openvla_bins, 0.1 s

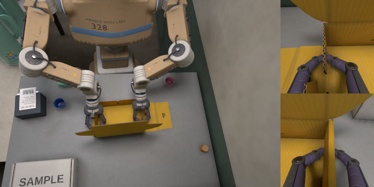R -230 181 914, 0 89 45, -99 7 -14, 10, tips 0 -13 145, 0 13 146. L 10 163 953, 5 94 33, -99 10 -14, 0, tips 0 4 144, 0 -9 146. Base. Camera 960, 10 -35 -93

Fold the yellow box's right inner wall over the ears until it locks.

128 128 128 128 128 128 0 128 128 128 128 128 128 128 128 128 128 128 128 0 128 128 128 128 128 128 128 128 128
